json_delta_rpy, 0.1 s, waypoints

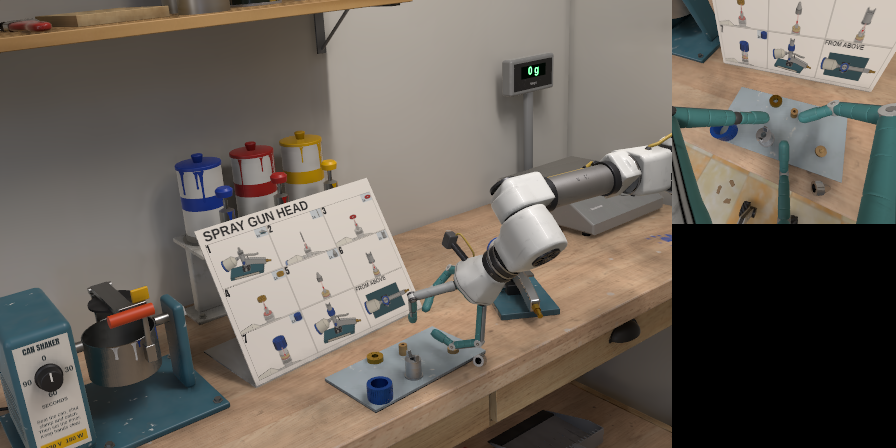R 622 -52 962, 71 19 -68, -14 -91 -40, 43, tips 0 -28 168, 25 14 168, -24 14 167. Base. Camera -165 798 1569, 71 -62 -33, -68 -73 -8

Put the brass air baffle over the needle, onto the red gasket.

{"arm": {"position": {"x": -2.0, "y": 19.1, "z": -8.3}, "rotation": {"roll": 0.2, "pitch": -2.5, "yaw": 1.6}, "thumb": {"thumb_x": 0.0, "thumb_y": 0.8, "thumb_z": 0.0}, "index": {"index_x": -0.7, "index_y": 0.0, "index_z": -0.1}, "middle": {"middle_x": -0.1, "middle_y": 0.0, "middle_z": -0.1}}, "base": {"forward": -0.2, "left": -0.5, "turn_left": 0.0}}
